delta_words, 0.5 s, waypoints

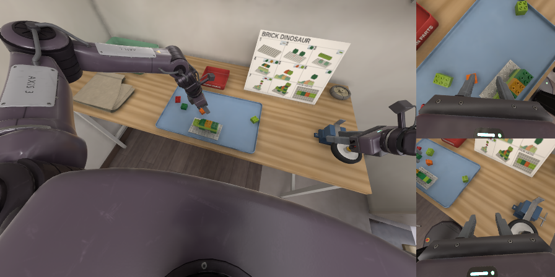R 448 425 231, -20 82 54, 94 0 35, 44. L -12 545 465, 35 93 11, 30 0 -95, 48. Camera 634, 0 89 47, 100 0 0

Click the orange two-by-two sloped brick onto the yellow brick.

R right 0 tipaway 0 L left 19 down 24 away 35 tipnear 3 ccw 18 tipleft 7
